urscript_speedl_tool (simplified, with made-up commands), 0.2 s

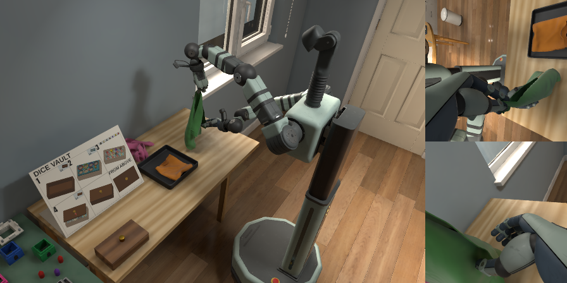R 35 1031 1455, -95 30 11, 22 35 91, 44, tips 13 11 104, 18 67 105, 3 68 105, -10 68 102. L 2 820 1426, 5 87 50, -46 -42 78, 0, tips 13 -39 105, 22 -43 106, 2 -39 105, -8 -36 47. Base. Camera 1194, 5 62 79, 100 -8 0

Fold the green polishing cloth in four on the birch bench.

right: speedl(in_tool([-0.001, 0.001, 0.003, 0.00, 0.00, 0.00]), a=5)
right: rq_move(119)
right: set_thumb([0.000, 0.006, 0.000])
right: set_index([0.000, 0.000, 0.000])
right: set_middle([0.000, 0.000, 0.000])
right: set_ring([0.000, 0.000, 0.000])
left: speedl(in_tool([0.000, 0.000, 0.000, 0.00, 0.00, 0.00]), a=5)
left: rq_move(255)
left: set_thumb([0.000, 0.000, 0.000])
left: set_index([0.000, 0.000, 0.000])
left: set_middle([0.000, 0.000, 0.000])
left: set_ring([0.000, 0.000, 0.000])
set_base([0.000, 0.000, 0.00])
